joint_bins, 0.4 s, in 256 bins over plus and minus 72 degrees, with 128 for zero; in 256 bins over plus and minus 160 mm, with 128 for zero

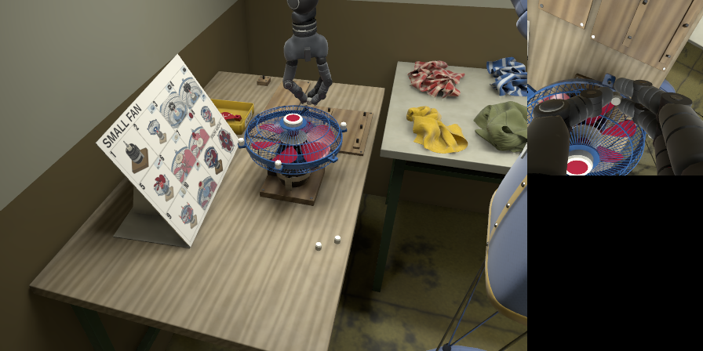R joints 136 37 -130 116 -70 30 -45, 667 -241 201, -6 -3 -100, -90 -44 7, 3, tips 0 -14 176, 15 8 176, -15 15 178. Torso joints 622. Base. Camera 316 779 782, 35 -70 -62, -91 -41 -4

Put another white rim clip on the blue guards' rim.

126 129 127 125 128 128 124 0 128 128 128 128 128 128 128 128 128 128 128 128 128
